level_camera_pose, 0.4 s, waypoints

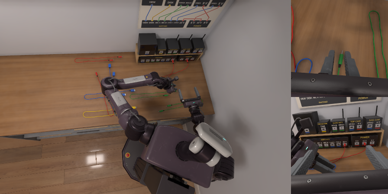R 419 960 395, -19 9 98, 98 0 19, 110. L 367 1068 457, 68 71 17, 24 0 -97, 21. Base. Camera 1149, 12 94 32, 99 -12 0
R605740349481509598598500519110 L592767364568571517524500403021 B500500500

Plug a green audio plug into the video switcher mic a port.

L594783363570571509512500401021
